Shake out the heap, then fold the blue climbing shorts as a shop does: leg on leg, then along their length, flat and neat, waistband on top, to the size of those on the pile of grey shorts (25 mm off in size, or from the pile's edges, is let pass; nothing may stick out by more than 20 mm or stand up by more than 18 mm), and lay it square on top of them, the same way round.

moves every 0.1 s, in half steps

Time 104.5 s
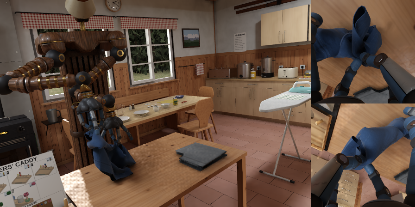C511 R413585541511598483591497541002t500494677i615500677m499516678r384500677e302512548 L429626595506599491438511578000t500503678i615500677m501484676r384500677e349544674

R508466502488500492500e492484498 L548450496490498493500
R507464499490500493500 L551452495490500493500
R507464499490500493500 L552452494488500492500
R507466499488500492500 L552452494488500492500
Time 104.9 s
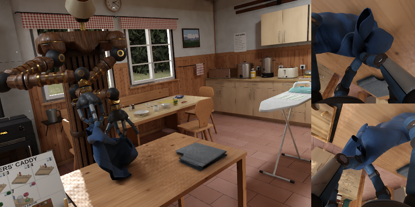C511 R415578540516596475591495541002t500494677i615500677m499516678r384500677e300509547 L440615593511598483438521576000t500503678i615500677m501484676r384500677e351545672

R506466501488500492500 L552452494490500493500
R506466501490500493500 L552452494490500493500
R506466501492500494500 L552452494488500492500
R506466501494500495500 L552452494488500492500
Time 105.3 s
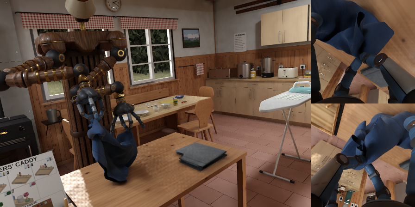C511 R416571539521593469591493541002t500494677i615500677m499516678r384500677e299507547 L452605591516595475440530574000t500502678i615500677m501484676r384500677e354546668

R506466501493500497500 L549452494490500493500
R504466500491500496500 L547450494488500492500e515496474
R504464500492500494500e495482497 L545448493488500492500e513496477
R504464500492500494500 L541446493488500492500e514498480
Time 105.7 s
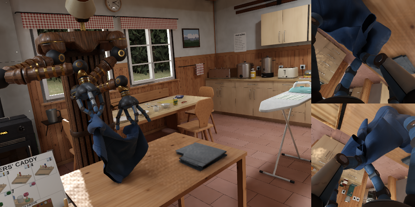C511 R417563538525590463591492542002t500494677i615500677m499516678r384500677e298504547 L462594588521592467442539571000t500502678i615500677m501484676r384500677e357546663

R506466501492500494500 L537446496488498492500
R506466501493500497500 L535446497488498492500
R505466498493500497500 L533444496488500492500
R505466498492500494500 L532442493491500491500
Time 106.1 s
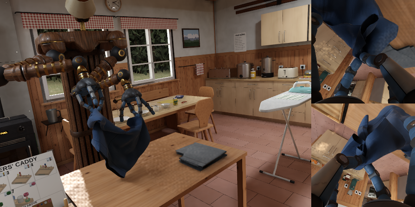C511 R419556537528587459590491542002t500494677i615500677m499516677r384500677e298501546 L470581586526588460444548568000t500502678i615500677m501483676r384500677e360545659

R504466500492500494500 L533442496490500493500e519508483
R504466500492500494500 L530442497488500492500e522512486
R506464501491500496500 L533440496488500492500
R506464501491500496500 L529440494488500492500
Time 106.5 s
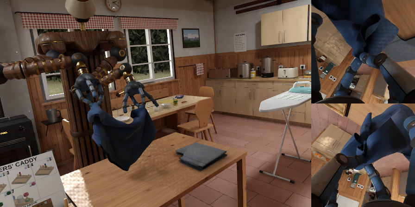C511 R420549536531583453590490543002t500494677i615500677m499516677r384500677e297499546 L477568584531583454447556564000t500502678i615500677m501483676r384500677e364546655

R507466499492500494500 L529440496488500492500
R505466498494500495500 L529438496488500492500
R504464500494500495500 L529436496488500492500e513484473
R504466500491500496500 L527436495488500492500e513482473
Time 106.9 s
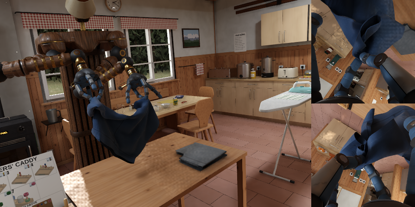C511 R421542535534579449589489543002t500494677i615500677m499516677r384500677e297496546 L483555582535577447450563559000t500502678i615500677m501483676r384500677e367543649

R504468500491500496500 L527436495488500492500e512484475
R507466499492500494500 L524436496488500492500e512484475
R505464498492500494500 L524436496488500492500e512484475
R504466500492500494500 L522436495486500491500e514482476
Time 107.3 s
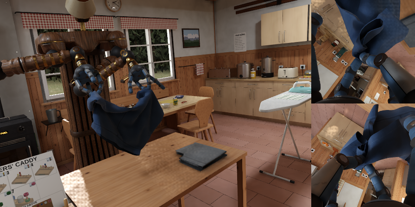C511 R422534533537574444589488544002t500494677i615500677m499516677r384500677e297494546 L489541580539570441454571553000t500502678i615500677m501483676r384500677e370539643

R504468500491500496500 L520436496488500492500
R504472500493500497500 L516448499490498493500
R504478500495500497500e498488499 L513462500492498494500
L508480502
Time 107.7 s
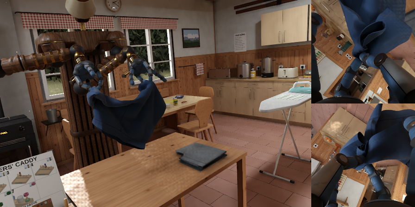C511 R423529532539571441589488545002t500494677i615500677m499516677r384500677e297491545 L492530579543565437457576548000t500502678i615500677m501483676r384500677e372536639

R500496504 L503492504
hold
hold
hold
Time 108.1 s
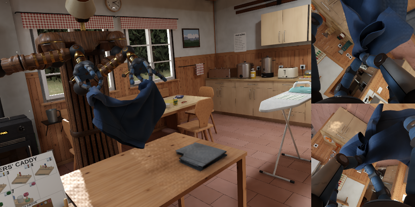C511 R423529533539571441589488545002t500494677i615500677m499516677r384500677e297491545 L492530579543564437457576548000t500502678i615500677m501483676r384500677e372536639

hold
hold
L501498507
hold
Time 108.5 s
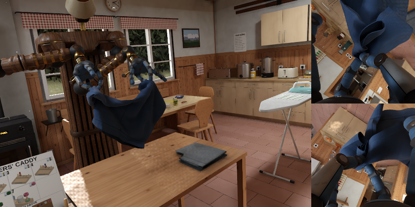C511 R423530533539571441589488545002t500494677i615500677m499516677r384500677e297491545 L492530579543564437457576548000t500502678i615500677m501483676r384500677e373536639

L500498504
hold
hold
Le508508502
